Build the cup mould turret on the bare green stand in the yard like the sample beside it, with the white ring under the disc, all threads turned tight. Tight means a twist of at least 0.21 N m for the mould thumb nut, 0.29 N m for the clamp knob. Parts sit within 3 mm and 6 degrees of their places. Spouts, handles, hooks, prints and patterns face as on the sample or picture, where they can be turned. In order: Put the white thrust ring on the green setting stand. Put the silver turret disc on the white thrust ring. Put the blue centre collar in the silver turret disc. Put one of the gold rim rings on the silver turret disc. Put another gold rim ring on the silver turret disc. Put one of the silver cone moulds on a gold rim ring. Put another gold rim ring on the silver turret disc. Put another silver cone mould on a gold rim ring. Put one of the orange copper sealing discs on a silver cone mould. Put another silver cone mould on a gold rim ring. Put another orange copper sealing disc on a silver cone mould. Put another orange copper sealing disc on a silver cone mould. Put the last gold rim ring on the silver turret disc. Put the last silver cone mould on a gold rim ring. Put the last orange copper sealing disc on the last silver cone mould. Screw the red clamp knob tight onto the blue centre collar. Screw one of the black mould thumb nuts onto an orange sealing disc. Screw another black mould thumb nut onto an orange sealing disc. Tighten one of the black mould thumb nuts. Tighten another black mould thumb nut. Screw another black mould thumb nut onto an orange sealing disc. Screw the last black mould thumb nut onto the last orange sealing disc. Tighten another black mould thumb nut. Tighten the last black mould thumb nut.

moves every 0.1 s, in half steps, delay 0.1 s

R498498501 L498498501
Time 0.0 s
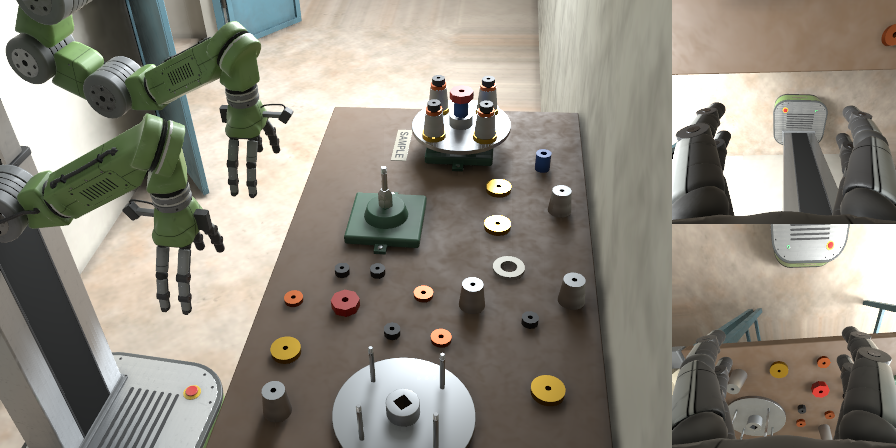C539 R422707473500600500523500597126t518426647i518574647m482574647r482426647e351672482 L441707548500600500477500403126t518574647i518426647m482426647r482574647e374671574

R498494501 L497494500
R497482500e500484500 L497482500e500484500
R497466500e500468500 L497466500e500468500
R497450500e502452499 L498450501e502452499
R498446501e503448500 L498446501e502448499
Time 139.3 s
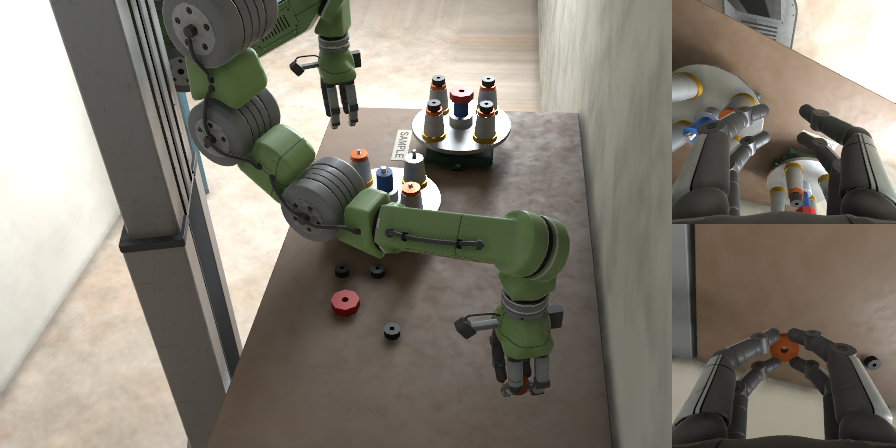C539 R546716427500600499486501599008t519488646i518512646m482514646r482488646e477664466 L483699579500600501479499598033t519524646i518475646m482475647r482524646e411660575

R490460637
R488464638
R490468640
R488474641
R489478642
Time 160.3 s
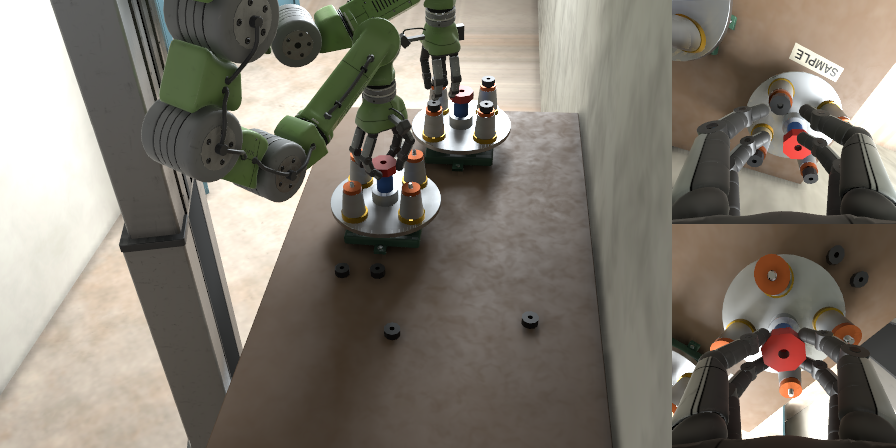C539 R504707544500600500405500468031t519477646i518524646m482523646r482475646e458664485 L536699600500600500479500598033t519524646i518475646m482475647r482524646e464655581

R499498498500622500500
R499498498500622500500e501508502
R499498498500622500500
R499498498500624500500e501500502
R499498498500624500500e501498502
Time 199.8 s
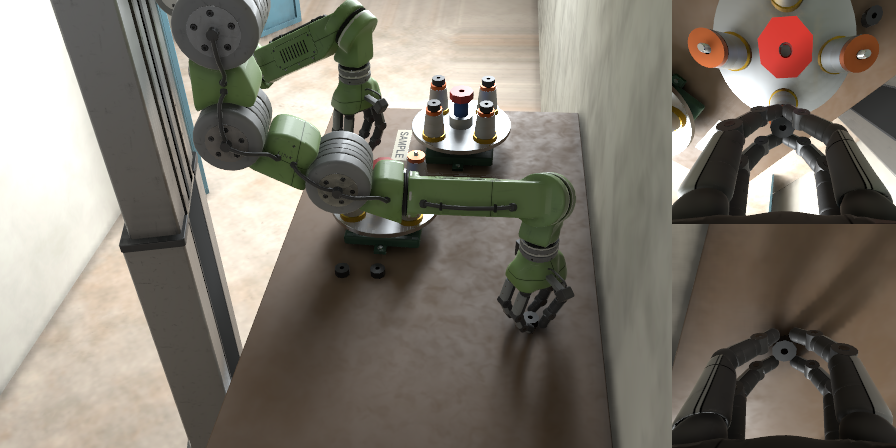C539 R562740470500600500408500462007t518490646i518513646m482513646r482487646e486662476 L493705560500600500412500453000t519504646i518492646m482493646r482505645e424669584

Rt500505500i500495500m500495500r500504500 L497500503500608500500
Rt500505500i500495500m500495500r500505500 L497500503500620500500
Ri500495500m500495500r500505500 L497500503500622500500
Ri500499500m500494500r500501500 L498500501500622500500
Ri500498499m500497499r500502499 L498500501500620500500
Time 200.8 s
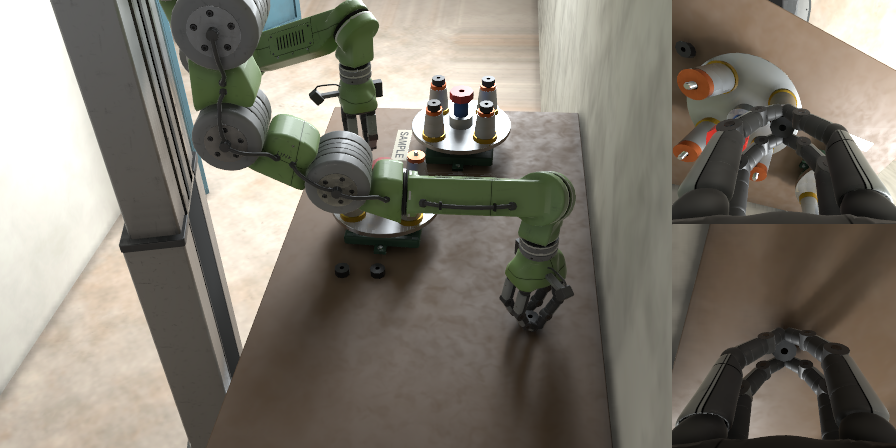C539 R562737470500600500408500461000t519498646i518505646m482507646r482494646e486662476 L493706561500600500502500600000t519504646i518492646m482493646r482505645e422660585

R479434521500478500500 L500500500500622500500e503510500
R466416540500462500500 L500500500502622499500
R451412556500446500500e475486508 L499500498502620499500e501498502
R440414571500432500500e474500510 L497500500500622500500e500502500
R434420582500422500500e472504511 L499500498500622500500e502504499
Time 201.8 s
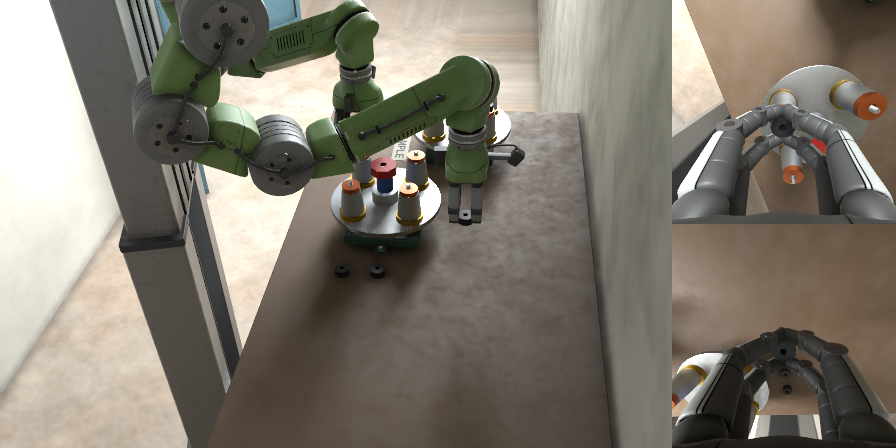C539 R533704505501600499500499400000t519498646i518505646m482506646r482494646e462656481 L493706560500600500583500445000t519504646i518492646m482493645r482505646e422661585

R419468595501406502500 L497500500500622500500e500506500
R429472586501416502500e483486499 L497500500500622500500e500506500
R441478573501430502500e492494499 L497500500500620500500e500502500
R454498554501448502500 L497500500500614500500
R466516538500462503500 L497500500500602500500
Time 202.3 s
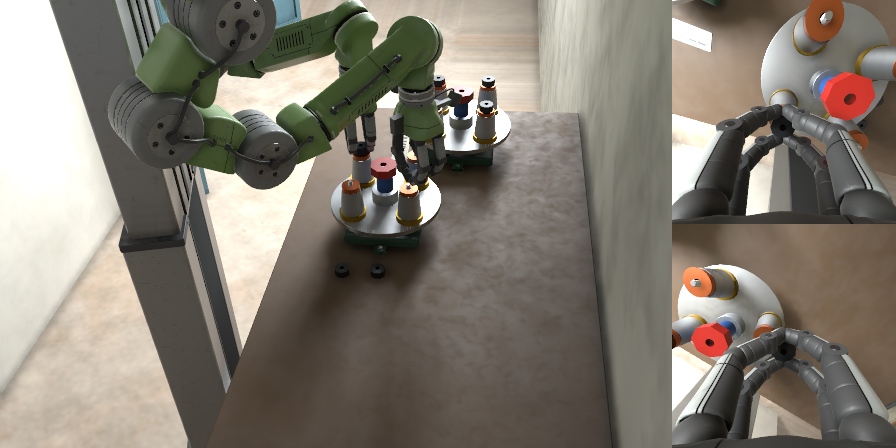C539 R517698524501600500562499421000t519498646i518505646m482506646r482494646e456653480 L493706560500600500493500400000t519504646i518492646m482493645r482505646e422661585

R480524523500478503500 L497500500500574500500
R491520511501490502500 L497500500500544500500
R495512504503496500500 L497500500500520500500
hold
Lt499493497i500510496m500509496r500490496
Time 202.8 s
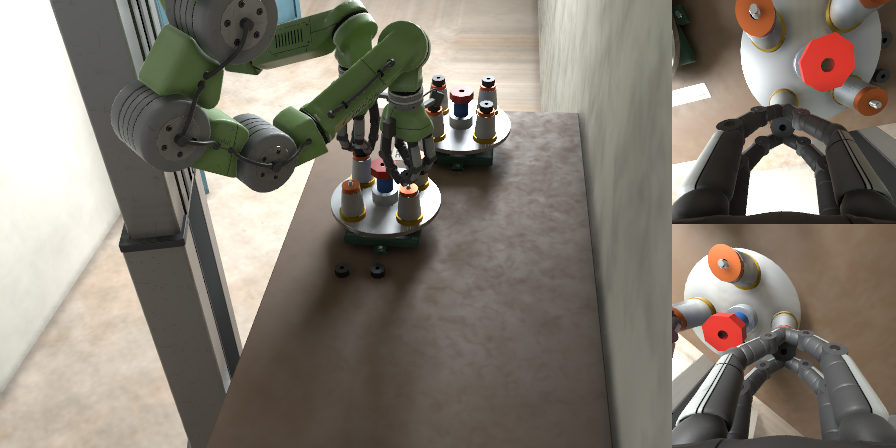C539 R515702528500600500570500429000t519498646i518505646m482506646r482494646e456655480 L493706560500600500457500410000t519504646i518492646m482493645r482505646e422659585

hold
R500500500500496500500
R500506500500474500500 Lt500498498i500506497m500505497r500495497
R497512500500450500500 L497502500500498500500t500507500i500498500m500497500r500504500
R497516500500450500500 L497502500500496500500t500512501i500492501m500491501r500511501
R497512500500468500500 L497500500500490500500t499513501i500491501m500490501r500512501
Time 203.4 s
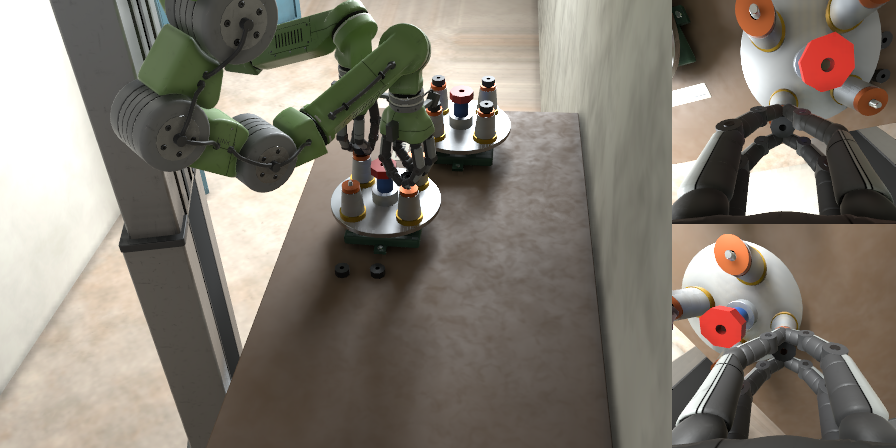C539 R514704528500600500584500446000t519498646i518505646m482506646r482494646e455654480 L493706560500600500458500409000t519507646i518491645m482492645r482507645e422659585

R497508500500506500500 L498500501500468500500t499509501i500490501m500489502r500510501
R499502498500546500500 L501498502500444500500t500503500i500493501m500495501r500504501
R500500500500582500500 L501498502500414500500i500498500m500499500r500501500
R500500500500606500500 L498498501500394500500t500499500i500501500
R498500501500616500500 L498498501500382500500
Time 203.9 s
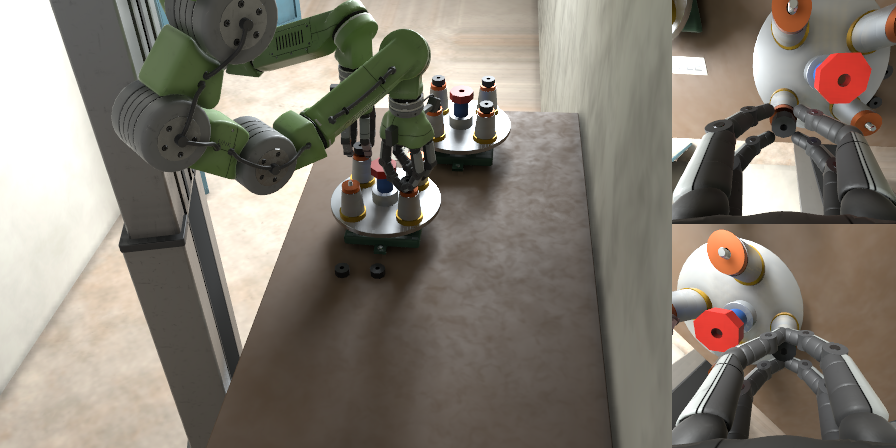C539 R515705528500600500564500423000t520498646i518504645m482506646r482495645e456657480 L493706560500600500504500400021t519518647i518481647m482482647r482517647e422662585

R498500501500616500500e501512502 L500498500500380500500e507530496
R500500500500616500500 L500500500500380500500
R500500500500618500500 L499500498500380500500
R498498501500618500500e503510503 L499498498500380500500e504512499
R498500501500618500500e500500500 L500500500500380500500e503502500
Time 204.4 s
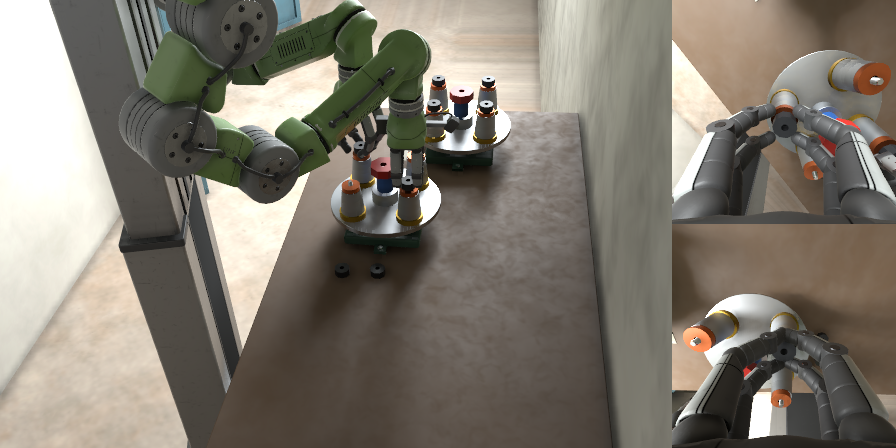C539 R515705528500600500466500406000t520498646i518504645m482506646r482495645e456661481 L493706560500600500589499454018t518517647i518483647m482482647r482517647e424668584

R500500500500618500500e500494500 L500500500500380500500e500498500
R500498500500618500500e500494500 L497500500500380500500e500498500
R500500500500618500500e500494500 L497500500500380500500e500500500
R500500500500618500500 L500500500498380501500e502500499
R500500500500618500500e501506502 L500500500498378501500e502500499
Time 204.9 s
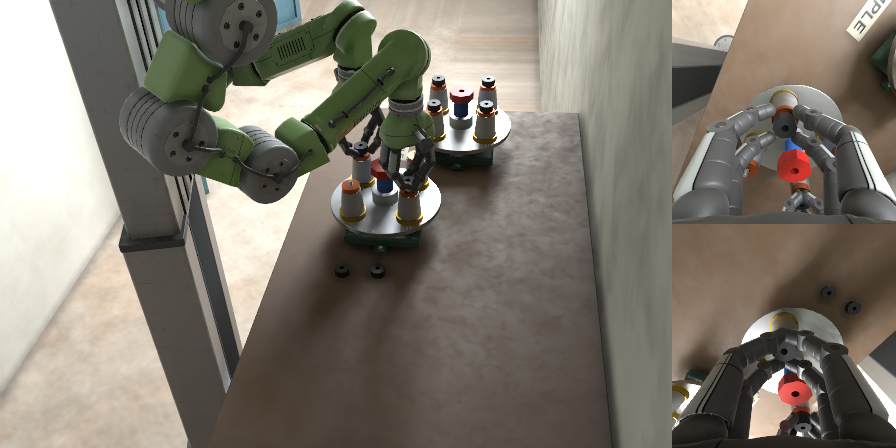C539 R515706528500600500402500481000t520498646i518504645m482506646r482495645e456660481 L493706560500600500584500555018t518517647i518483647m482482647r482517647e424668584

R500500500500618500500e501500502 L500500500500378500500e502500499
R500500500500618500500e500494500 L500500500500380500500e500500500
R500500500501618502500e500494500 L500500500500380500500e500500500
R500500500501618502500 L499500498500380500500e500498500
R500500500500616500500e501506502 L499500498500380500500e500498500
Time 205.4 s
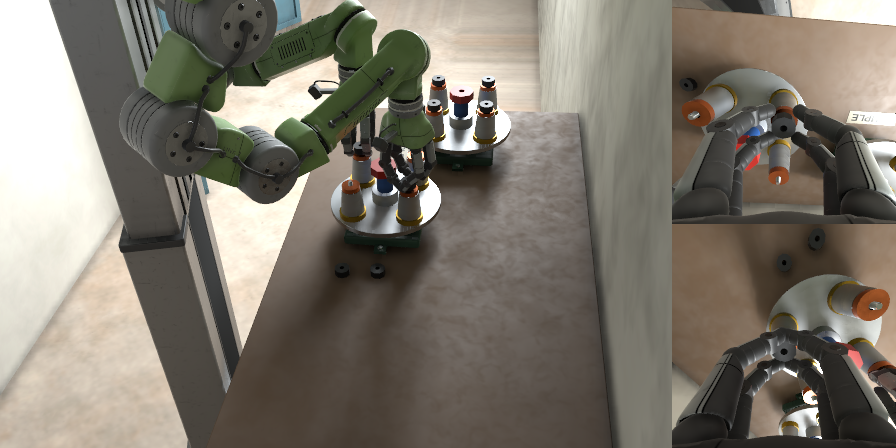C539 R515706528500600500434500575000t520498646i518504645m482506646r482495645e456660481 L493706560500600500493500600018t518517647i518483647m482482647r482517647e424668584

R500500500500610500500e500500500 L500500500500380500500e500500500
R500500500500600500500 L500498500500378500500e500500500
R500500500500572500500e501504502 L500500500500378500500e500500500
R500498500500542500500 L500500500500380500500e499502498
R500500500500518500500e500498500 L500500500499380498500e499500498
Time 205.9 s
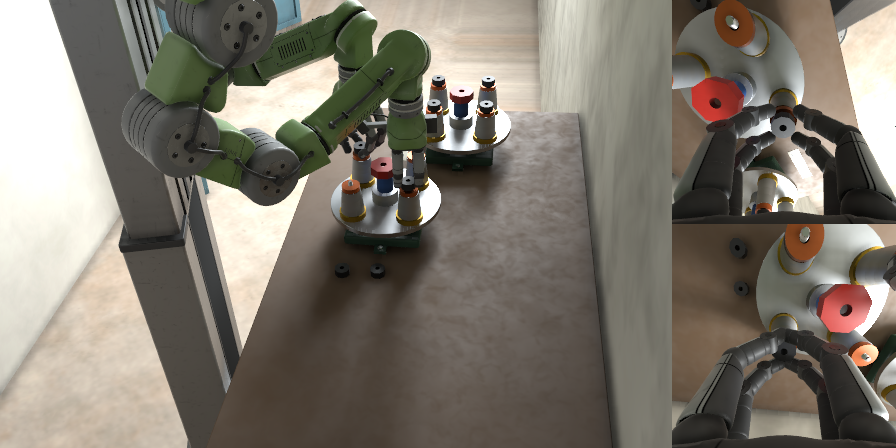C539 R514706528500600500509500600000t520498646i518504645m482505646r482495645e456661481 L493706560500600500409500542018t518517647i518483647m482482647r482517647e424668584

L499500498499380498500
L497500500500386500500
R500500500500500500500 L500498500500398500500
L500500500500426500500
L500500500500456500500
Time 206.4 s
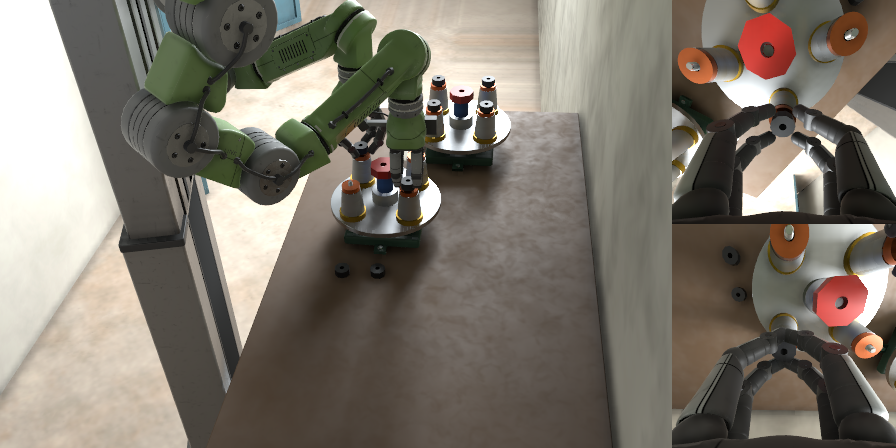C539 R514706528500600500514500599000t520498646i518504645m482505646r482495645e456661481 L493706560500600500414500449018t518517647i518483647m482482647r482517647e425671584

L500500500500482500500
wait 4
L499500498
hold
hold
hold
Rt499505497i500491496m500491496r500509496 Lt500495500i500505500m500505500r500495500
R499500498500498500500t499497499i500499498m500499498r500501498 L502500499500502500500
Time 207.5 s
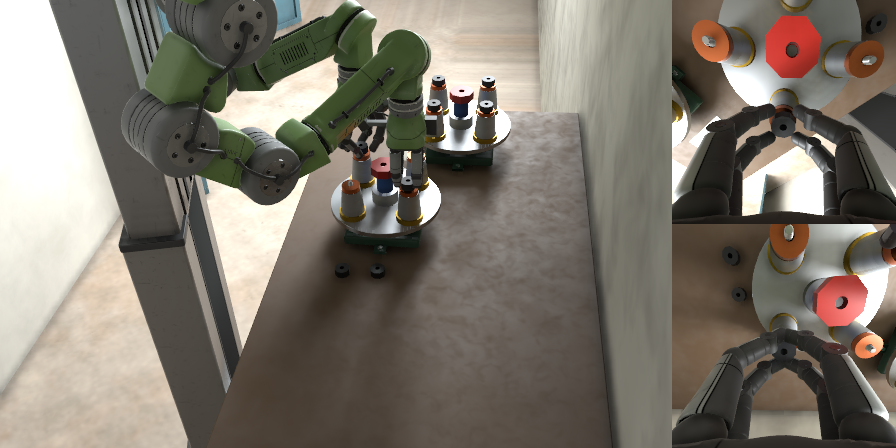C539 R514706528500600500514500599000t520498646i518504645m482505646r482495645e456661481 L493706560500600500421500438018t518517647i518483647m482483647r482517647e425671584

R499500498500494500500t499488501i500509501m500508501r500491501 Lt500494500i500505500m500505500r500495500
R500500500500490500500t499486501i500513501m500511501r500488501 L500500500500504500500t500494500i500505500m500505500r500495500
R500498500500470500500t499486502i500513502m500512502r500488502 L499500498t500495500i500505500m500505500r500495500
R499498498500446500500t499493500i500511501r500492501 L499500498500504500500t500494500i500505500m500505500r500495500
R497500500500418500500t500498500i500504500m500503500r500497500 Lt500500499i500506500m500505500r500500499
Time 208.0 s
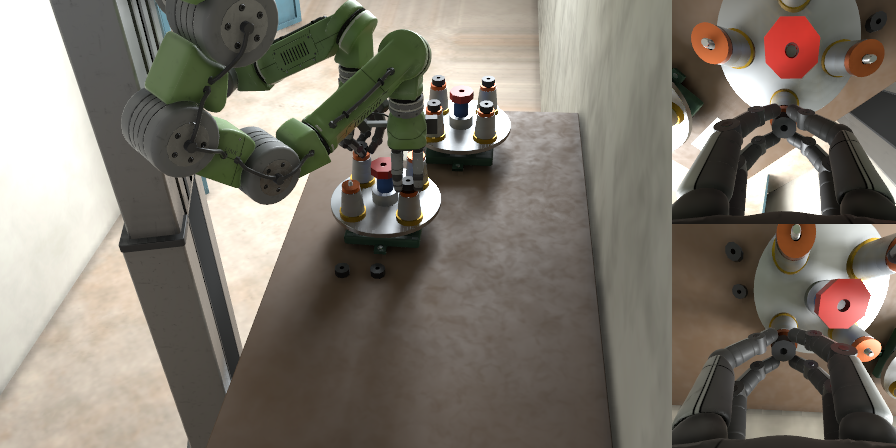C539 R515705528500600500498500600018t519483647i518516646m482516647r482484646e456660481 L493706560500600500420500440003t518508647i518490647m482490647r482511647e425671584

R499500498500398500500t500501500i500499500r500501500 L500500500500506500500t500498499i500503499m500503499r500496499
R499500498500386500500i500498500m500499500r500501500 L500500500500528500500t500495497i500507496m500508496r500491496
R500500500500384500500 L499498498500554500500t500492497i500508495m500509495r500488495
R498500501500384500500 L499498498500584500500t500492497i500509496m500509496
R497500500500384500500e499496498 L499498498500606500500t500494498
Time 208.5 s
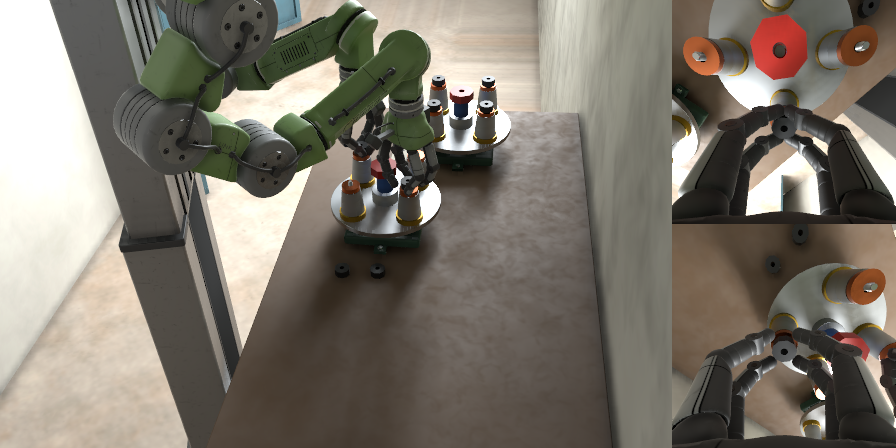C539 R515706528500600500419500559019t519483647i518517646m482517647r482483647e456655480 L493706560500600500407500463000t519506646i518493646m482493646r482507646e425670584

R499500498500384500500 L499498498500618500500t500494497i500509496
R499498498502384499500e500504500 L499498498500620500500t499494497i500510495m500509496r500490496
R499500498500384500500 L499498498500620500500t499493497i500511495m500510496r500489496
R499498498500384500500e500502500 L499498498500620500500t499493497i500512495m500510495r500488495e496488501
R499500498500382500500 L499498498500620500500
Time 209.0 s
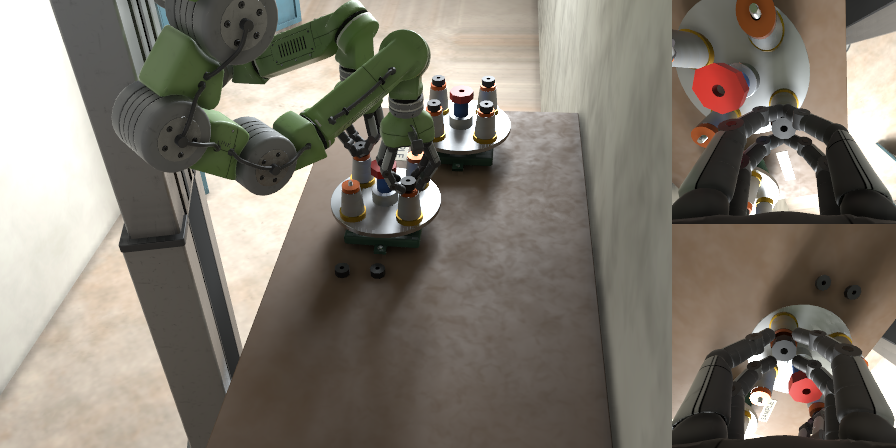C539 R515706528500600500408500462019t519483647i518517646m482517647r482483647e456655480 L493706560500600500421500561000t519504646i518494646m482495645r482506646e423665584

R499498498502382499500 L499498498500620500500m500510495
R499500498500384500500e499506498 L499498498500622500500
R499500498500384500500 L499498498500622500500
R499500498500384500500e500504500 L499498498500620500500e497494500
R499498498500384500500e499500498 L499498498500620500500e500502500
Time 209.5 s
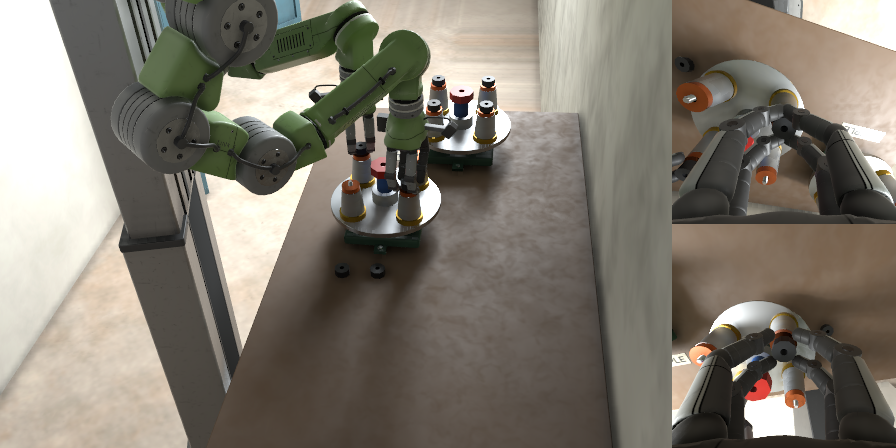C539 R515706528500600500485500401019t519483647i518517646m482517647r482483647e455655480 L493706560500600500516500599000t519504646i518495646m482495645r482506646e423661585

R499498498502384499500 L499498498499620498500e500504500
R498498501500384500500e500500500 L499498498500620500500e500498500
R499500498500390500500 L499498498500620500500e500502500
R500500500500400500500 L499498498500620500500e500504500
R499500498500428500500e499496498 L499498498500620500500
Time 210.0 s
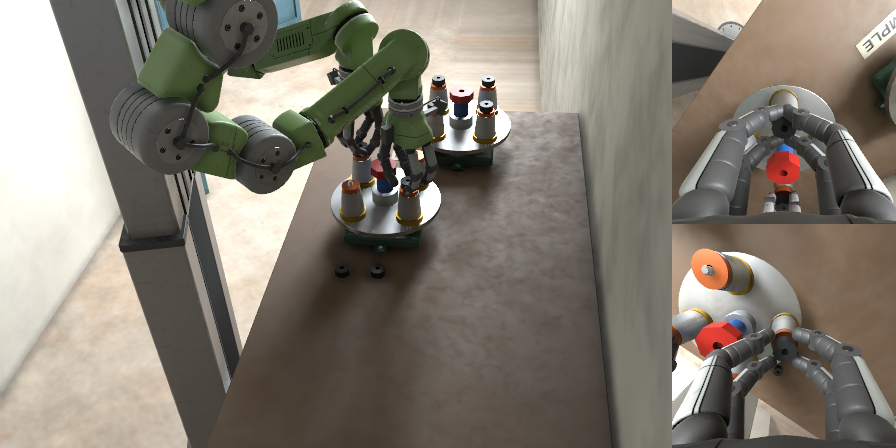C539 R515706528500600500575500434019t519483647i518517646m482517647r482483647e455654480 L493706560500600500594500535000t519504646i518495646m482495645r482506646e423662585

R499500498500458500500 L499498498500622500500e498496501
R499500498500482500500 L499498498500622500500e500504500
L499498498500620500500e500506500
L499498498500620500500e500500500
L499498498500620500500e500498500
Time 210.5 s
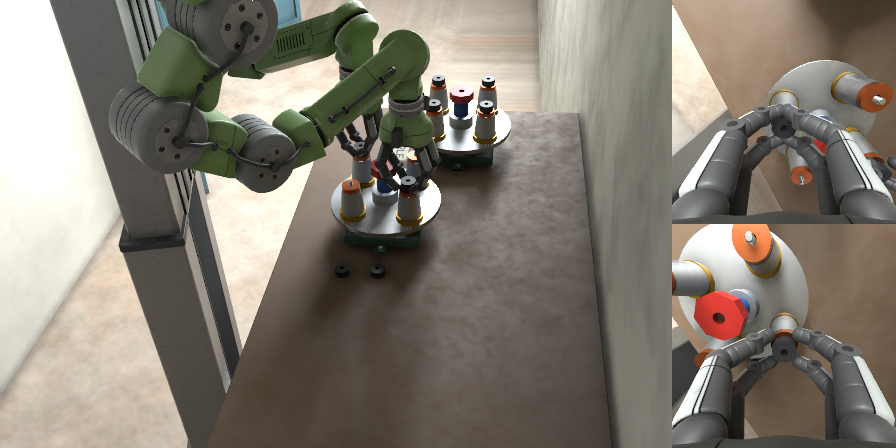C539 R514706528500600500590500457019t519483647i518517646m482517647r482483647e455654480 L493706560500600500576500436000t519504646i518495646m482495645r482506646e423662585

L499498498500620500500e500500500
L499498498500620500500
L499498498500614500500e499496498
L499498498500602500500
L499498498500574500500
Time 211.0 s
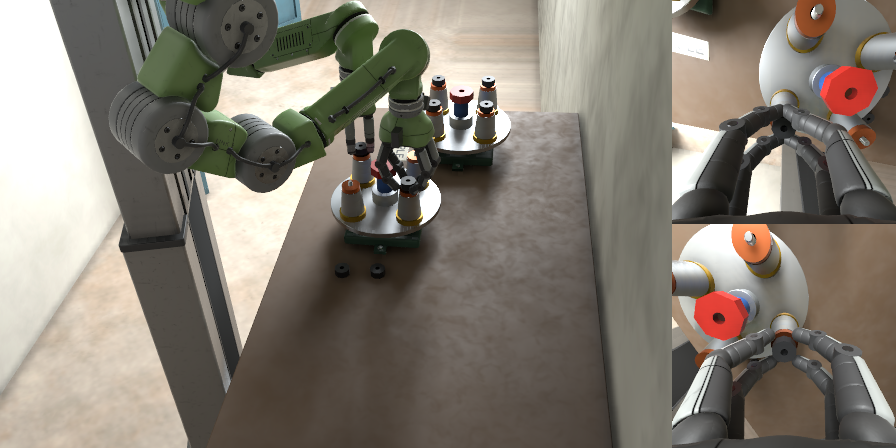C539 R514706528500600500590500457019t519483647i518517646m482517647r482483647e455655480 L493706560500600500484500401000t519503646i518495646m482495645r482506646e422661585

L499498498498544501500
L499498498498520501500i500510495m500508496r500490496
Lt499495498i500508496m500506497r500492497
hold
Lm500507497
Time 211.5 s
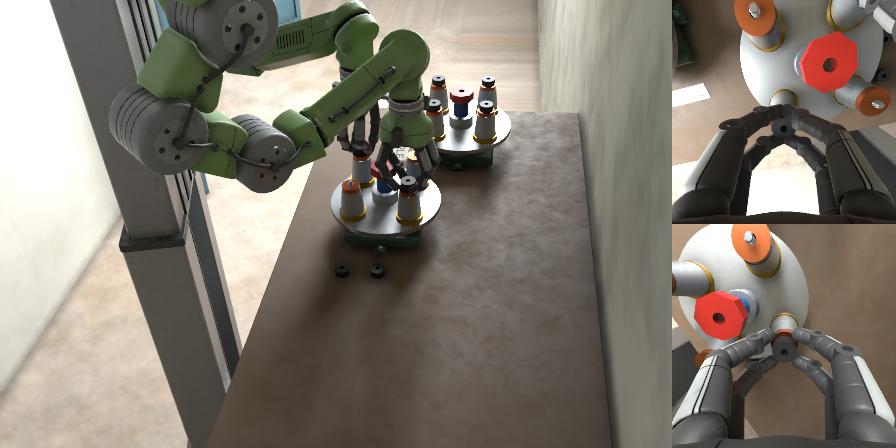C539 R514706528500600500590500457019t519483647i518517646m482517647r482483647e455655480 L493706560499600500457500410000t519503646i518494646m482495646r482505646e422659585

hold
hold
L499498498
hold
L499496498
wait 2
Rt500503500i500498500m500496500r500503500
R499498498502502499500t500505500i500495500m500494500r500505500 L499498498502498499500t499500499i500504498m500503498r500497498
R499498498502504499500t500505500r500505500 L499498498502496499500t499508500i500496500m500495500r500505500
R499500498500504500500t500505500i500495500m500494500r500505500 L499496498500490500500t499513501i500490501m500490501r500511501
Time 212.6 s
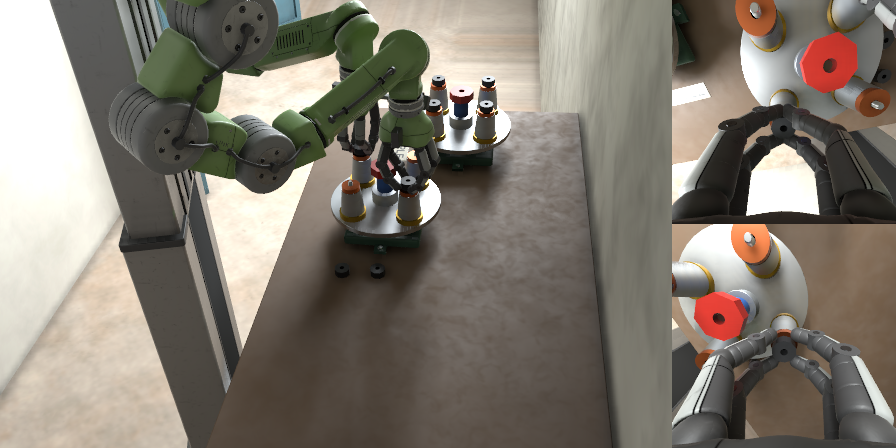C539 R515706528500600500590500455011t519487647i518514646m482513647r482487647e455655480 L493706560500600500458500409000t519505646i518493646m482493646r482506646e422660585

Rt500505500i500495500m500494500r500505500 L499496498500470500500t500513501i500489501m500489501r500511501
R499500498500502500500t500505500i500495500m500494500r500505500 L499498498500444500500t500509501i500490501m500490501r500510501
R499500498500504500500t500503500i500495500m500499499r500501500 L498500501500414500500t500503500i500496500m500495500r500504500
R500500500500508500500t500503498i500497498m500494497r500504498 L500498500500394500500t500499500m500499500r500501500
R500500500500528500500t500506497i500492496m500489495r500509496 L500500500500382500500t500499500i500501500
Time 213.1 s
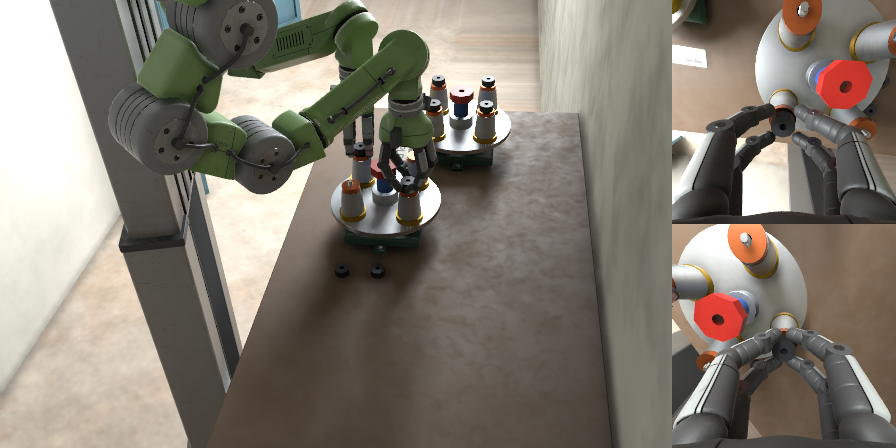C539 R515706528500600500588500452003t519491647i518510647m482510647r482490647e455655480 L493706560500600500514500401020t518518647i518482647m482482647r482518647e423663585

R499500498500554500500t500507497i500491496m500488495r500510496 L499500498500380500500t500499500
R499498498500582500500 L499500498500380500500
R498498501500604500500t499505497r500509496 L499498498500380500500
R498498501500614500500t499506497i500492496m500490495r500509495e503510503 L499500498500380500500e504512499
R498498501500618500500i500491496m500489495r500510495 L497500500501380502500
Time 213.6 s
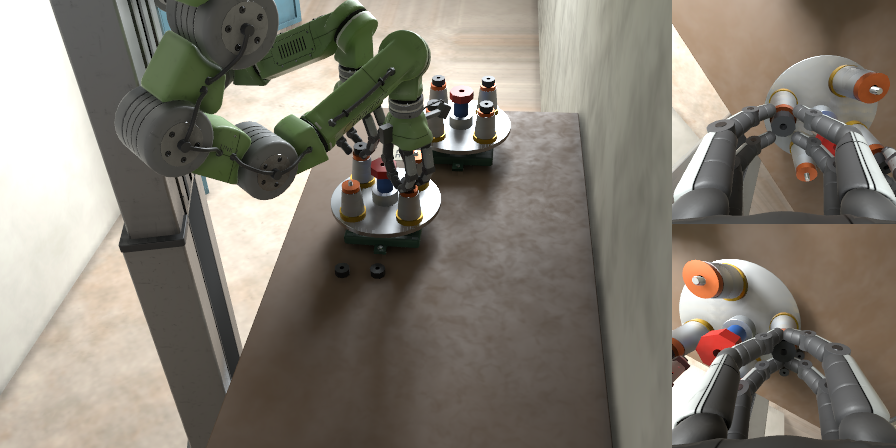C539 R515706528500600500533500406000t519494646i518507645m482506646r482493646e456658480 L493706560500600500593499464018t518517647i518483647m482483647r482517647e424668584

R500498500500618500500t500507497i500491495m500488494r500510495 L498500501501380502500e502500499
R500498500500618500500e503510503 L500500500500380500500e500498500
R500498500500618500500e501498502 L497500500500380500500e498496501
R500498500500618500500e500492500 L499498498500380500500e500500500
R500498500500618500500 L500500500500380500500e500500500
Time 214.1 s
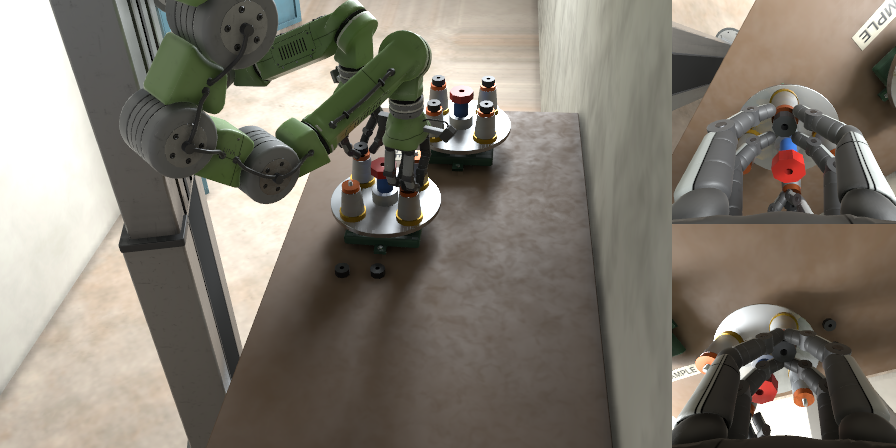C539 R514706528500600500436500424000t519494645i518507645m482506646r482493645e456660481 L493706560500600500577500564018t518517647i518483647m482483647r482517647e424668584

R500498500500618500500e501506502 L500500500500380500500e500500500
R500498500500618500500e501500502 L499500498500380500500e500500500
R500498500500618500500e500494500 L499498498500378500500e500500500
R499498498500616500500e500494500 L500500500500378500500e500502500
R499498498500616500500e499494498 L500500500500380500500e500500500
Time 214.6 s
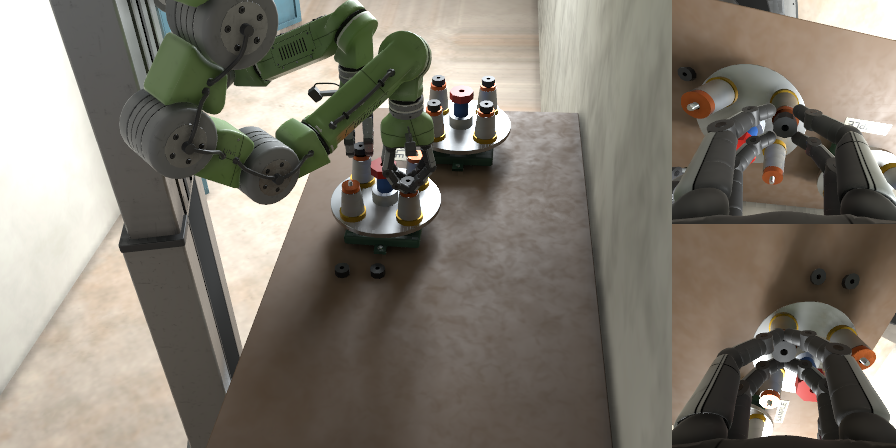C539 R514706528500600500401500516000t519494645i518507645m482506646r482493645e456660480 L493706560500600500482500598018t518517647i518483647m482483647r482517647e424668584

R500498500500618500500e499494498 L500500500500380500500e500500500
R500498500500618500500e500494500 L497500500500380500500e500500500
R499498498500618500500 L499498498500380500500e500500500
R499498498500618500500e501506502 L499498498500380500500e500500500
R500498500500612500500e500500500 L500500500500378500500e500500500
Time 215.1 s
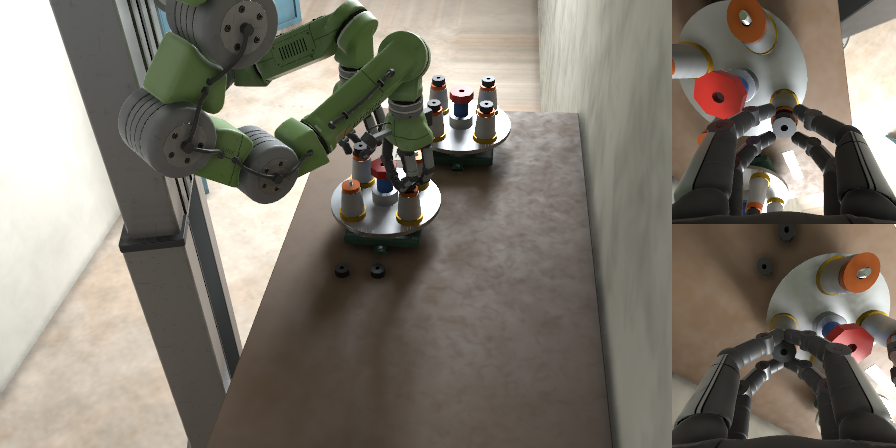C539 R515706528500600500463500593000t519494645i518507645m482506646r482493645e456660480 L493706560500600500405500533018t518517647i518483647m482483647r482517647e424668584

R500498500500600500500 L500500500500380500500
R499498498500572500500 L499500498500386500500
R499498498500544500500 L499500498500398500500
R500498500500520500500 L499498498500426500500e500506500
L497498500500456500500
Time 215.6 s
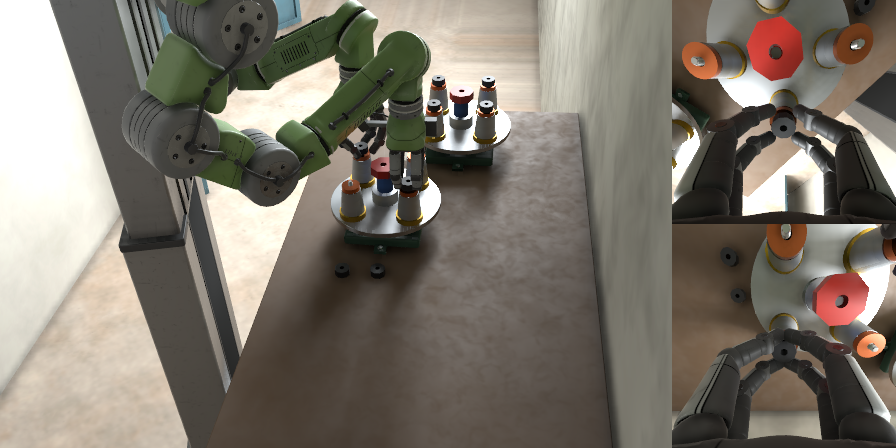C539 R515706528500600500519500598000t519494645i518506645m482505645r482493645e456661481 L493706560500600500417500445018t518517647i518483647m482483647r482517647e425671584

L497498500500482500500
L500500500
Rt499505498i500493497m500491496r500508496
hold
Rt499504498 Lt500497500i500503500m500503500r500497500
R499498498500498500500t500501499i500497499m500496498r500504498 Lt500495500i500506500m500505500r500495500
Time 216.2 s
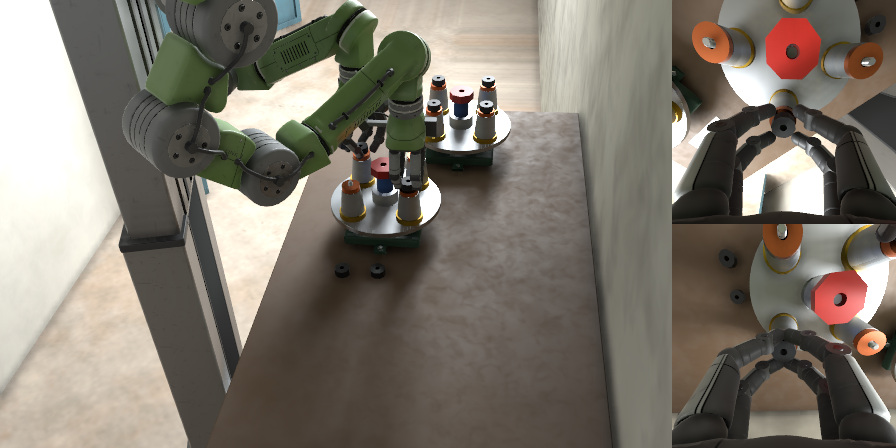C539 R515706528500600500519500598000t519494646i518507645m482505646r482493645e456661481 L493706560500600500421500438018t518517647i518483647m482483647r482517647e425671584

Rt500494500i500504500m500505500r500496500 L500500500t500495500m500505500r500495500
R499498498500496500500t500490501i500510501m500511501r500491501 Lt500495500i500506500m500505500r500495500
R499498498500490500500t499489501i500511501m500511501r500490501 Lt500495500i500506500m500505500r500495500
R499498498500470500500t499491501i500510501m500511501r500491501 Lt500495500i500506500m500505500r500497500
R497498500500446500500t500497501i500504501m500505501r500496501 Lt500495500i500506500m500506500r500500499
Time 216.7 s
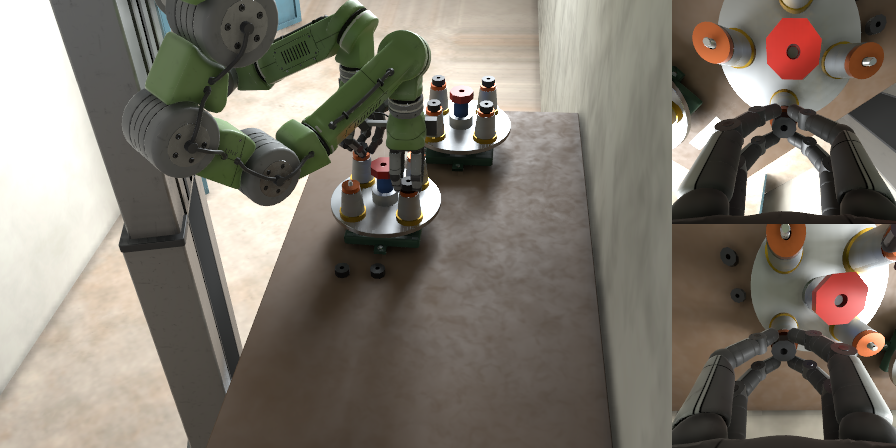C539 R515706527500600500513500599016t518484646i518516646m482515646r482485646e456661481 L493706560500600500421500439003t518509647i518490647m482489647r482512647e425671584

R498498501500416500500i500500501m500501500r500499500 L498500501500502500500t500498499i500505498m500504498r500495498
R500500500500396500500t500502500 L498500501500508500500t500495497i500508495m500509495r500489495
R499500498500386500500i500499500r500501500 L499500498502528499500t500494496i500509495m500510495r500487495
R499498498500382500500 L499498498502554499500i500508496m500508496r500489496
R497498500500382500500 L499498498500584500500t500494497i500509496m500508497
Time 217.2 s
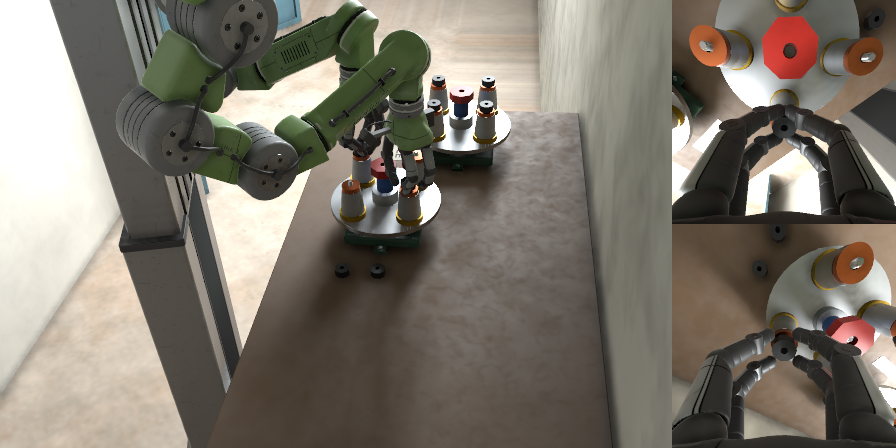C539 R515706527500600500436500577018t518483647i518517647m482518647r482483647e455657480 L493706560500600500414500449000t519507646i518494646m482493646r482508646e425670584

R500498500500382500500 L499498498500608500500i500510495m500509496r500491496
R499500498500382500500e500500500 L499498498500618500500t499493497i500511495r500490496
R499500498502382499500 L499498498500620500500i500512494m500510495r500489495
R499500498502382499500e499508498 L499498498500620500500t499492497m500511495
R497500500500382500500 L497498500500622500500r500489495
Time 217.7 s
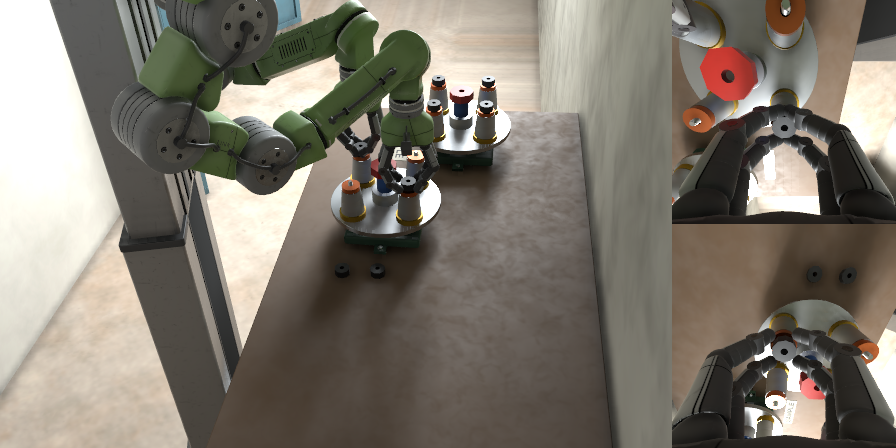C539 R515706528500600500401500484018t518483647i518517647m482518647r482483647e455655480 L493706560500600500409500542000t519506646i518494646m482494645r482507645e424665584

R500498500499382498500e501504502 L497498500500622500500
R499498498500382500500 L500498500500620500500i500513494
R499498498500382500500e500504500 L500498500500620500500r500488495e500494500
R497500500500382500500 L500498500500622500500
R498500501502382499500e500502500 L500498500500622500500e500500500
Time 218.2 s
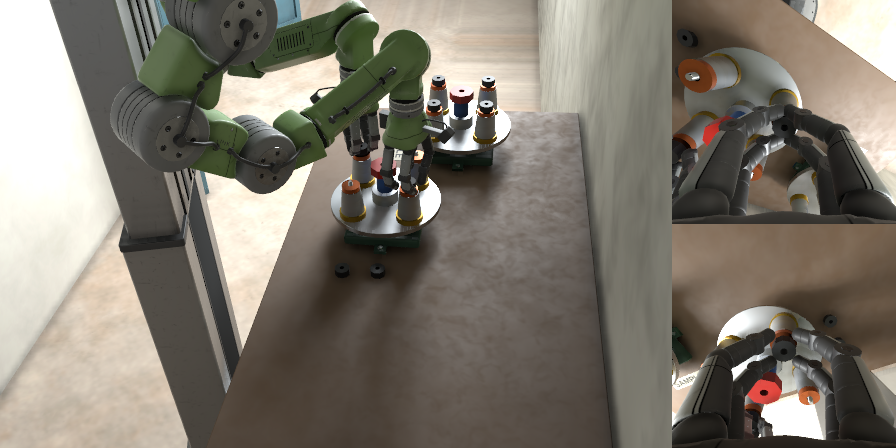C539 R514706527500600500464500407018t518483647i518517647m482518647r482483647e455655480 L493706560500600500493500600000t519506646i518494646m482495645r482505645e423661585

R500498500500382500500e497500500 L500498500500620500500e497500500
R499500498500382500500 L500498500499620498500e500504500
R500500500500384500500e500500500 L500498500500622500500e500500500
R499500498500390500500 L500498500500622500500e500500500
R500500500500400500500e500498500 L500498500500620500500e500500500
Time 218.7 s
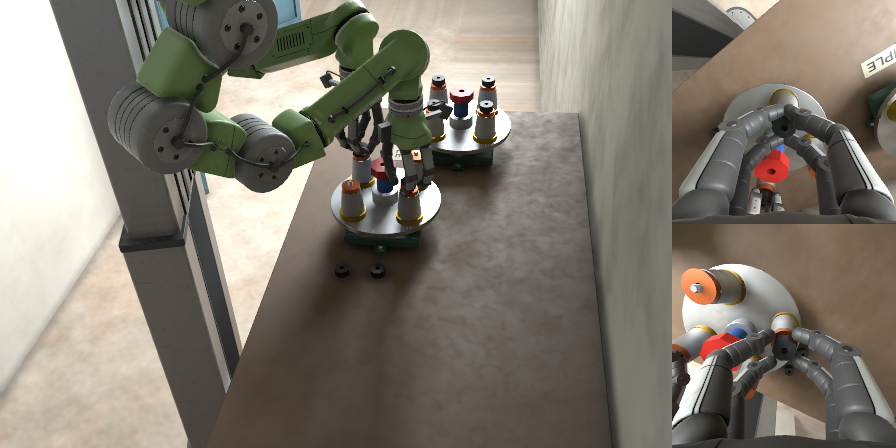C539 R514706528500600500561500421018t518483647i518517647m482518647r482483647e455655480 L493706560500600500584500555000t519505646i518494646m482495645r482505645e423661585

R500498500500428500500 L500498500499620498500e498500501
R500500500500458500500e500508500 L500498500499622498500e498498501
R499498498500482500500 L500498500500622500500e500498500
R499500498500494500500 L499498498500622500500e501500502
L499498498500622500500e501502502
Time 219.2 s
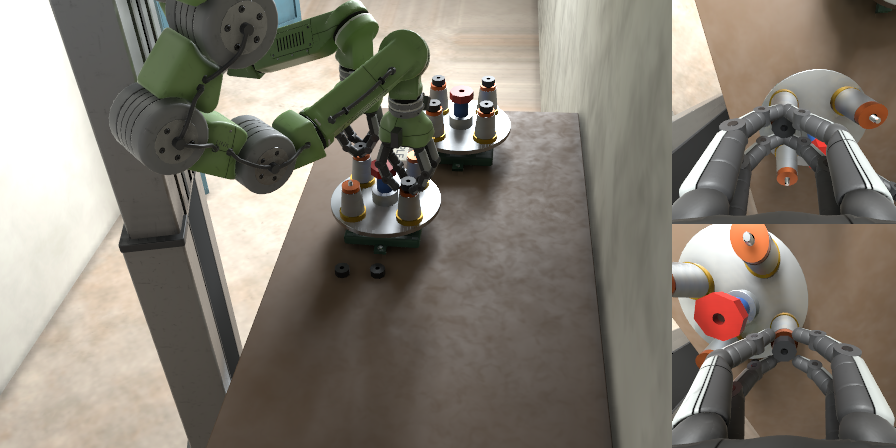C539 R514706528500600500590500456018t518483647i518517647m482518647r482483647e455655480 L493706560500600500589500454000t519504645i518495646m482495645r482505645e423661585

L500498500499622498500e500500500
L500498500500620500500e500500500
L499498498500620500500e500500500
L500498497500614500500
L499498498500602500500
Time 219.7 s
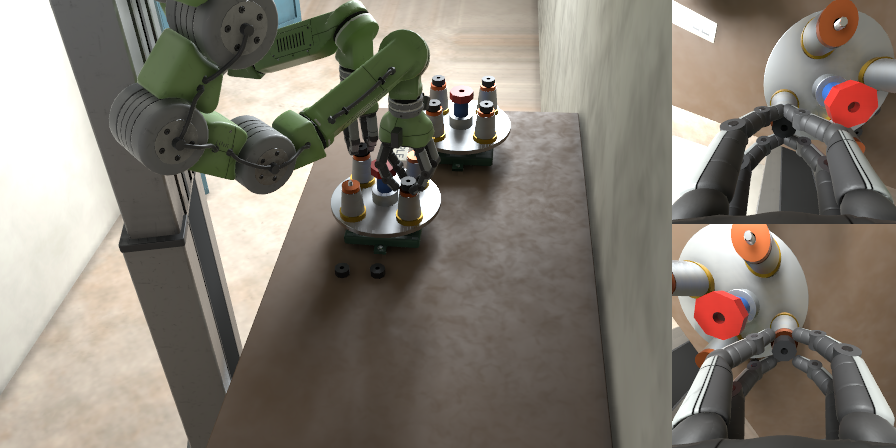C539 R514706528500600500590500456018t518483647i518517647m482518647r482483647e455655480 L493706560500600500503500400000t519504645i518495646m482495645r482505645e422661585

L499496498500574500500
L499498498500544500500
L499498498499520498500i500510495m500508496r500492496
Lt499496498i500508496m500506497r500494497e504516499
Lt499495498i500510496m500508497r500492497e506516498
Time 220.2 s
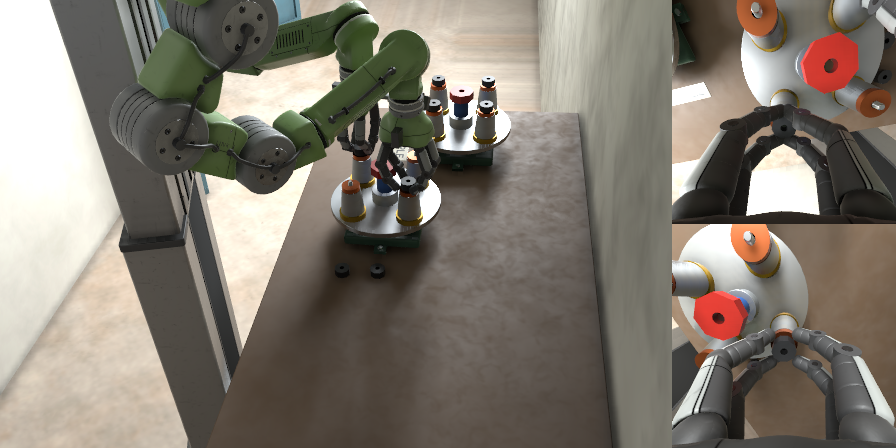C539 R514706528500600500590500456018t518483647i518517647m482518647r482483647e455655480 L493706560500600500457500410000t519504645i518495646m482495645r482505645e422659585

Lt499496498i500509496m500506497r500493497
hold
R499500498500502500500t500503500i500497500m500497500r500503500 Li500509496
R499500498500514500500t500505500i500495500m500495500r500505500 Lt499500499i500504498m500502499r500498499
R500498500500528500500t500505500i500495500r500505500 L499498498500498500500t499507500i500495499m500494500r500506500
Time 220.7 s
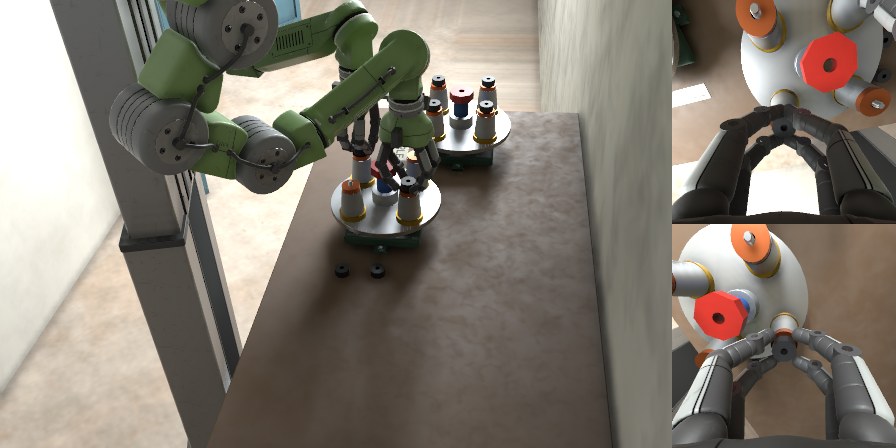C539 R514706528500600500589500455016t518485647i518516647m482516647r482484647e455655480 L493706560500600500457500410000t519504646i518495646m482495645r482505645e422661585

R500498500500534500500t500505500i500495500m500495500r500505500 L499498498500496500500t499512501i500489501m500489501r500511501
R499498498502532499500t500505500i500495500m500495500r500505500 L500498497500490500500t499512501i500488501m500488501r500512501
R499500498502522499500t500505500i500495500m500495500r500506500 L500498500500470500500t500508501i500489501m500490501r500511501
R499500498500510500500t500501500i500497500m500495500r500500499 L500498500500444500500t500502500i500495500m500496501r500505501
R500500500500504500500t500503499i500497499m500498499r500503499 L497500500500414500500i500499500r500501500
